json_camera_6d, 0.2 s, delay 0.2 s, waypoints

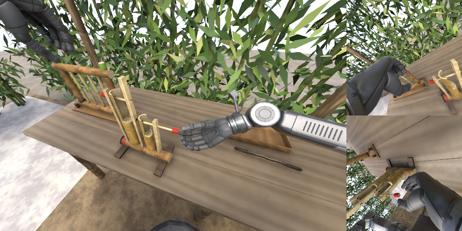R 38 54 376, -97 4 -22, -16 55 82, 32, tips 15 24 124, 21 71 125, 4 71 125, -13 71 121, -28 73 109. L -274 -156 280, 7 54 84, -22 83 -51, 31, tips 15 -24 124, 21 -70 125, 3 -70 126, -13 -71 121, -28 -73 109. Base. Camera 486, -1 -73 -68
{"right": {"position": [0.038, 0.054, 0.376], "rotation": [-0.158, -0.834, 0.529, -0.163, 0.551, 0.818], "gripper": 0.032, "thumb": [0.015, 0.024, 0.124], "index": [0.021, 0.071, 0.125], "middle": [0.004, 0.071, 0.125], "ring": [-0.013, 0.071, 0.121], "little": [-0.028, 0.073, 0.109]}, "left": {"position": [-0.274, -0.156, 0.280], "rotation": [0.973, 0.151, -0.177, -0.222, 0.830, -0.511], "gripper": 0.031, "thumb": [0.015, -0.024, 0.124], "index": [0.021, -0.070, 0.125], "middle": [0.003, -0.070, 0.126], "ring": [-0.013, -0.071, 0.121], "little": [-0.028, -0.073, 0.109]}, "base": [0.000, 0.000, 0.000]}

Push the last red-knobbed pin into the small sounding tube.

{"right": {"position": [0.026, 0.051, 0.374], "rotation": [-0.159, -0.834, 0.529, -0.163, 0.551, 0.819], "gripper": 0.032, "thumb": [0.015, 0.024, 0.124], "index": [0.021, 0.071, 0.125], "middle": [0.004, 0.071, 0.125], "ring": [-0.013, 0.071, 0.122], "little": [-0.028, 0.074, 0.109]}, "left": {"position": [-0.275, -0.156, 0.280], "rotation": [0.973, 0.149, -0.178, -0.222, 0.828, -0.516], "gripper": 0.032, "thumb": [0.015, -0.024, 0.124], "index": [0.021, -0.070, 0.126], "middle": [0.003, -0.069, 0.125], "ring": [-0.013, -0.070, 0.121], "little": [-0.027, -0.073, 0.109]}, "base": [0.001, 0.000, 0.000]}
